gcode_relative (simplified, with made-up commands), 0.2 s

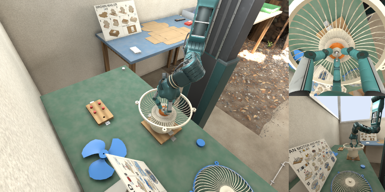R 316 123 929, 0 0 -100, -58 82 0, 27, tips 0 -22 152, 19 11 152, -18 11 152. Base. Camera 680 481 1479, -41 -60 -69, -85 52 5

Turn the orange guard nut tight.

G91 G1 X0.5 Y-0.4 Z5.2 A0.3 B0.1 C24.6 S28.5
